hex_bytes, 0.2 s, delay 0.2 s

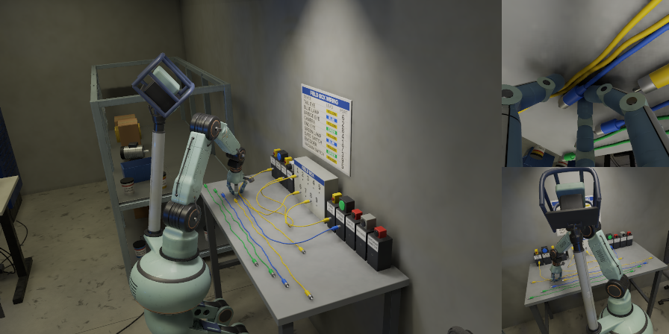R -142 923 1987, -9 97 24, -83 6 -56, 18, tips 0 -34 147, 6 4 145, -9 5 147. Base. Camera 937, -3 37 93, 100 7 0

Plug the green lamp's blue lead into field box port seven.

80580680B800800800CAD80080080085A85282182383E807800800800
